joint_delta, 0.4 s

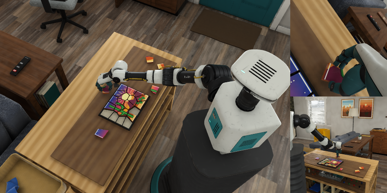R joints 18 38 56 44 -42 -12, 475 -578 66, 2 -1 -100, 98 -22 2, 34, tips 16 19 124, 24 67 126, 6 69 125, -9 41 58, -21 39 53. Torso joints 449. Base. Camera 442 377 1428, -13 -52 -84, -98 21 2

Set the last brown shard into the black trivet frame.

R340451772231418887486t501513498i499494498m500494498r499501499l500501499 B500500500
